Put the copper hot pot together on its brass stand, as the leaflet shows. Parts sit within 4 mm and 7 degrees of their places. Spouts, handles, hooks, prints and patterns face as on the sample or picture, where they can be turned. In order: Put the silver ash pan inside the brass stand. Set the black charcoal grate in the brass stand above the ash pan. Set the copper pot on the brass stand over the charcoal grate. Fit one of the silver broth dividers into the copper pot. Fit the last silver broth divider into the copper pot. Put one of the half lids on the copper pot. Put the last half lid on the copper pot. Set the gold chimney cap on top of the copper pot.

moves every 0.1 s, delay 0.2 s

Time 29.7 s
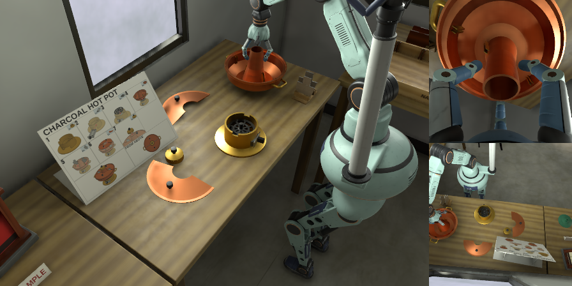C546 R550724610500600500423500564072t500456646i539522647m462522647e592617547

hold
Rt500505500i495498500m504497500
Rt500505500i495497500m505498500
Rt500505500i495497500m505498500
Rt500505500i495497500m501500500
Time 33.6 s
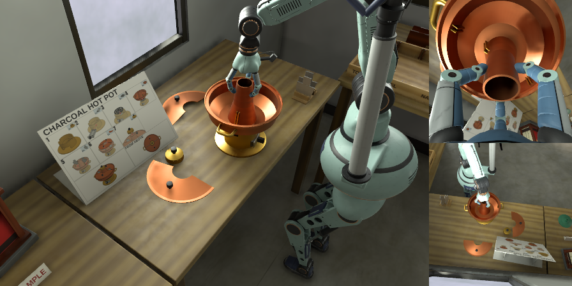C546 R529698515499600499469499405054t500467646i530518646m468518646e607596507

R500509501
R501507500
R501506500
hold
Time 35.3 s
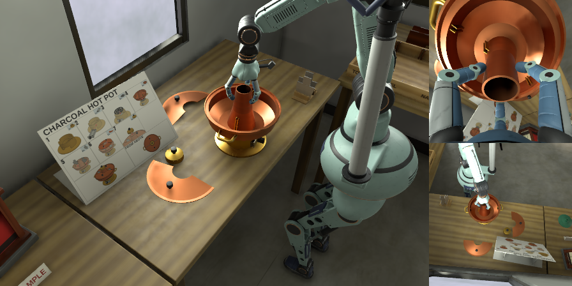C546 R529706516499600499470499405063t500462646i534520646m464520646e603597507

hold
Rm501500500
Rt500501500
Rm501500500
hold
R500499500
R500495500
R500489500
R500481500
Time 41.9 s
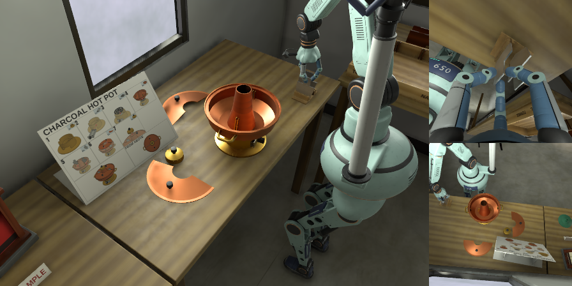C546 R602732578514598489560500580017t500484647i515509646m486508647e611602533

Rt500506500i496498500m505497500
Rt500506500i496498500m505497500
Rt500501499i496497500m501499499
Ri496497500
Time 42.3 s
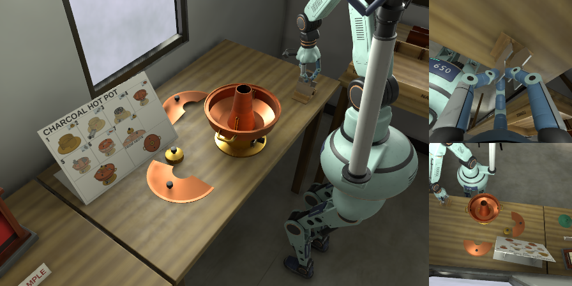C546 R602732578514598489560500580007t500490648i511507647m490506648e611602533

Ri495496500
Ri495496499
Rt500508496i492495494m509494495
Rt500521488i477487482m524486483
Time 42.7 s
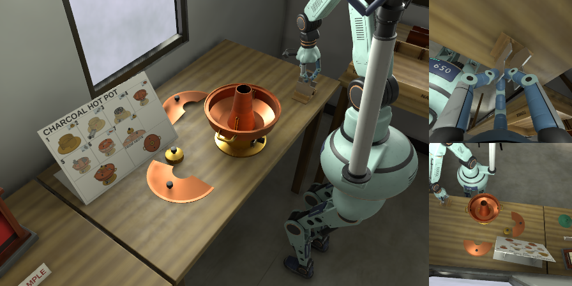C546 R602732578514598489560500580006t500488647i508505648m490506647e611602533

Rt500531478i467480467m535480468
Rt500532476i466479464m534479465
R500495500
R500488500m532479466
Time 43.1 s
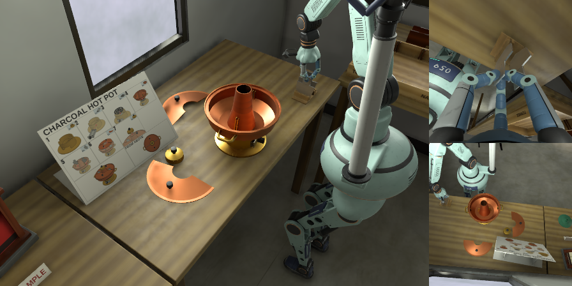C546 R602732578514598489560500580000t500492645i505504645m495504645e611602533

R500476499i468479465m533480465
R499463497500499500500
R494460489500495501500
R484466475500488502500i467479464
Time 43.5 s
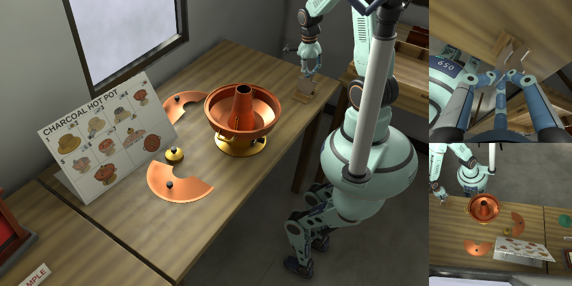C546 R602722578514599490560500580000t500492645i505504645m495504645e614599525

R477472465500483502500
R475474461500482502500
R475474460500481502500
R475474460500480502500
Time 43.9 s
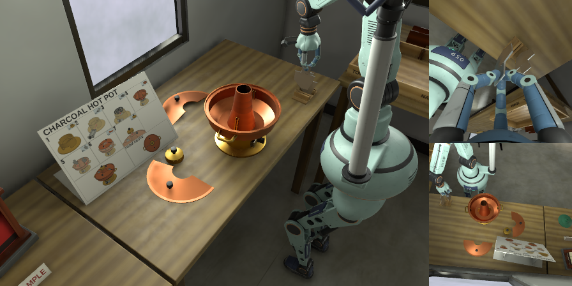C546 R593709565513599494541500591000t500492645i505504645m495504645e620594508

R474474460500480501500
R474474459499481501500
R474475460499481502500t500530478
R474475461499481502500
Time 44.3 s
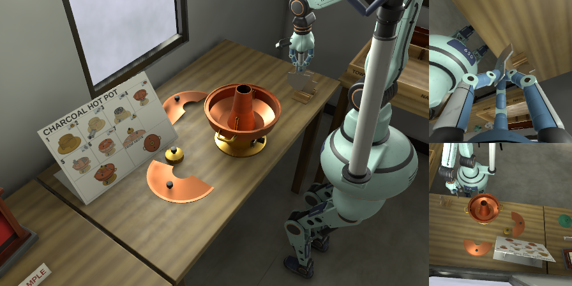C546 R582697548513599498513500599000t500492645i505504645m495504645e630592497

R474475460500480501500
R474475461500481500500
R472476460500481500500
R471480461499480500500
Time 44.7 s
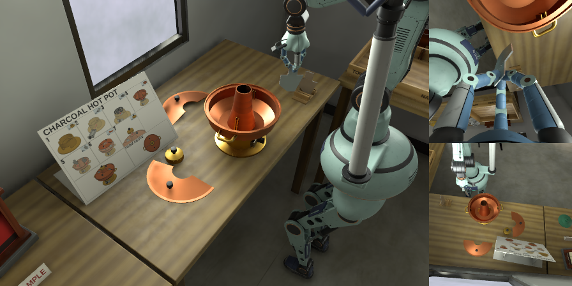C546 R571686531511599503484499599000t500492645i505504645m495504645e639593497

R469485461499480500500
R466489461500480500500
R464494461500479500500
R463499463500479500500
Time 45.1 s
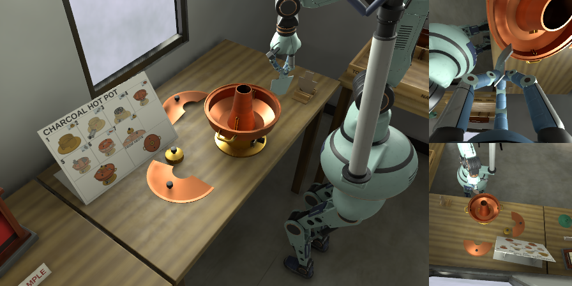C546 R558679514510599507456498590000t500492645i505504645m495504645e635593503

R461504467500479499500
R460511473501480499500
R461518480501481499500
R461524486501481499500
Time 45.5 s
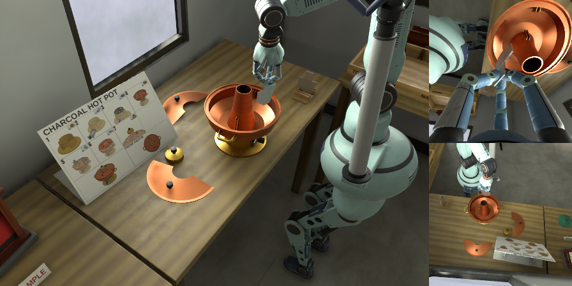C546 R542681501509599511431498572000t500492645i505504645m495504645e619593504

R461529492500482499500
R463532498501484499500
R469529501501487499500
R478521501500491500500
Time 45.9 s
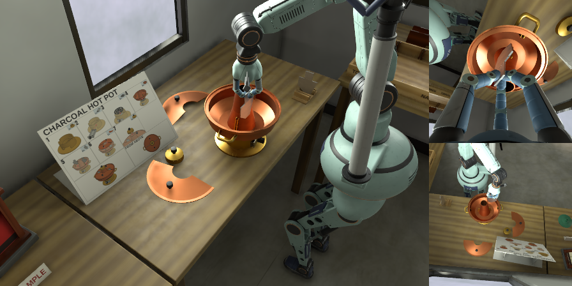C546 R526692497508598515414500551000t500492645i505504645m495504645e600598501

R488512501500494500500
R495505501
hold
hold
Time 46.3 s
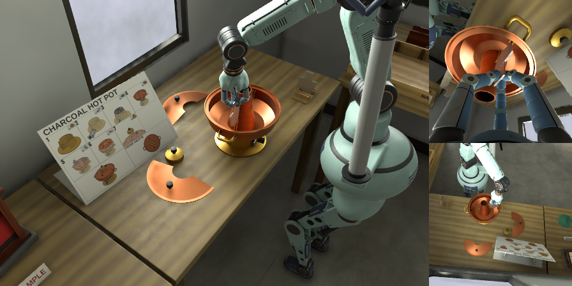C546 R519699497508598516410500543000t500492645i505504645m495504645e593601500

hold
R501502501500500502500
R502505502
R501507501500499502500
R500509500
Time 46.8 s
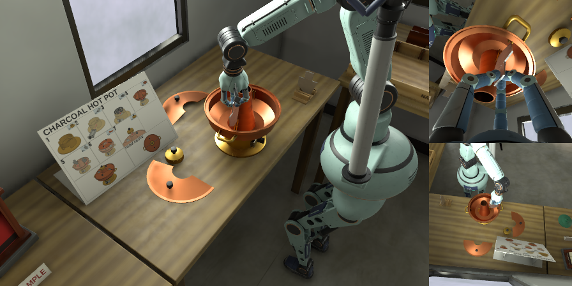C546 R519699498506599516410499543000t500492645i505504645m495504645e594601500

R500510500
R500511500
R500515500
R500518500
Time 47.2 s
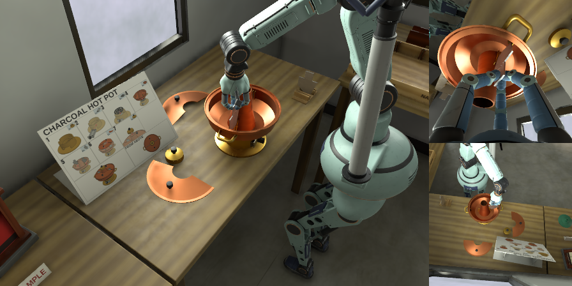C546 R520704498505599516409498542000t500492645i505504645m495504645e593601500

R499517499
R499513499
R500507500
hold
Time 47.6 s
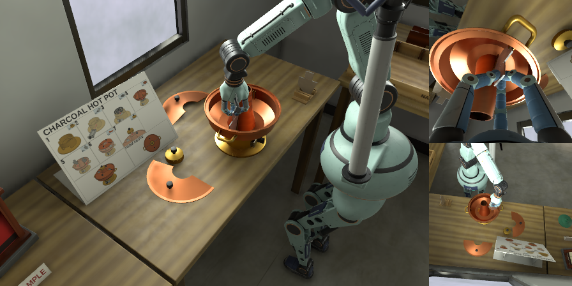C546 R519711498505599516409498542000t500492645i505504645m495504645e589603500

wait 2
Rt500516490i481488484m519488485
Rt500499500i499500500m501500500
Rt500498500i502501500m498501500
Rt500496500i503502500m497502500
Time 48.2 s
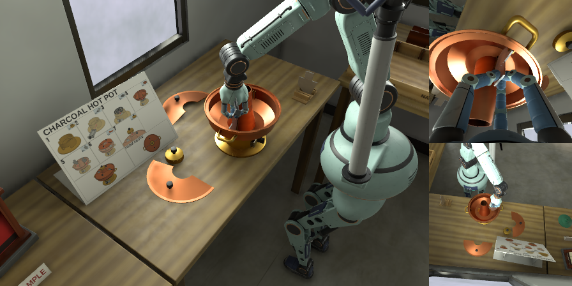C546 R519712498505599516409498542000t500491645i505505645m494505645e589603500

Rt500493500i507504500m494503500
Rt500492500i508503501m493503501
Rt500495500m493503501
Ri505501501
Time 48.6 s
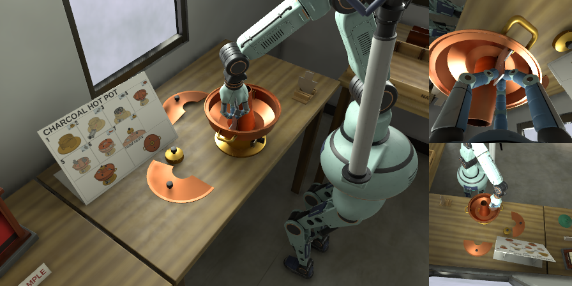C546 R519712498505599516409498542010t500485646i510507646m490507645e589603500

hold
Rt500500501
hold
hold
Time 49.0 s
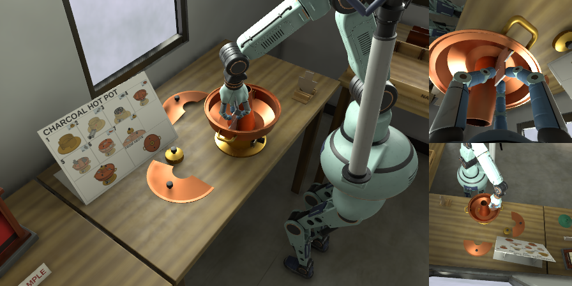C546 R519712498505599516409498542021t500481647i516509647m485509646e589603500

hold
R500492500t500497500i503502500m496501501
R501483500500501500500
R507472500499503500500
R515465500499506500500m499501500
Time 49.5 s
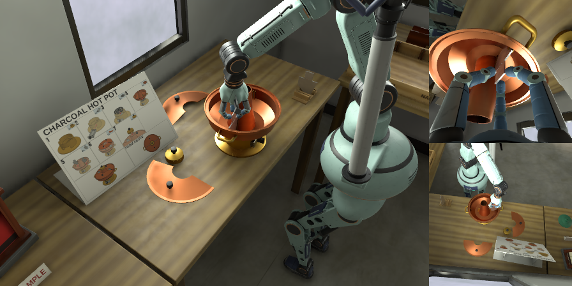C546 R519708498505599516410498543025t500479647i518510647m482510647e591602500

R527464501498510499500
R536467503498514499500
R540471507498517499500
R540476512498517499500
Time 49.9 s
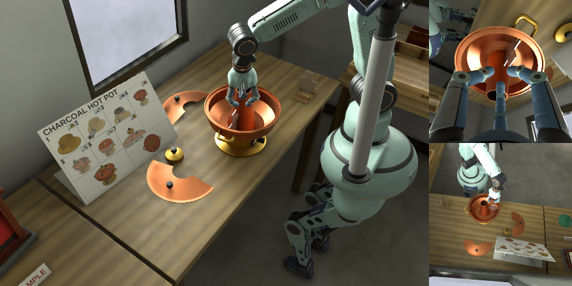C546 R530693498507599513416499555027t500479647i519511647m481511647e605596502

R539483519498518499500
R538489527498518498500
R537495533498519498500
R537500538499519498500
